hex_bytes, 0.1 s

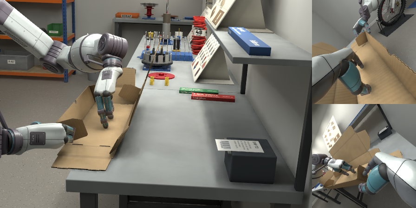R -262 434 1122, 6 31 95, 100 -1 -6, 18, tips 21 32 153, 23 85 155, 8 54 93. L -145 458 1325, 12 99 -1, 8 0 100, 44, tips 21 -14 153, 22 -102 155, 8 -54 93. Base. Camera 1221, 1 29 96, 100 -4 0

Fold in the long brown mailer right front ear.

82181184C800800800FFF8008987DA80D77A7DD8077FF7DC8008008008008008009F2800800800800800800800800800800800800
